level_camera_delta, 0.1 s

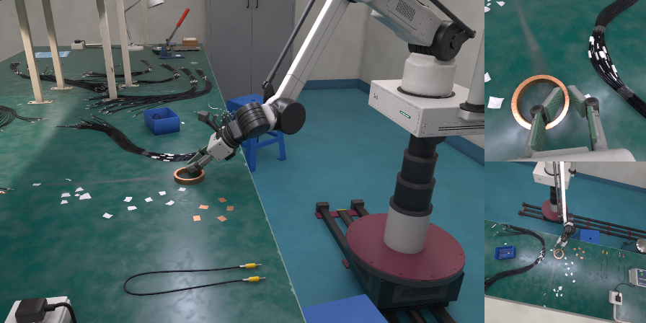R -148 512 1099, -72 65 24, 11 -23 97, 9. Base. Camera 534, 0 41 91, 100 0 0

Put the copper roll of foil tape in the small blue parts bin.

R500469500500500500491 B500500500
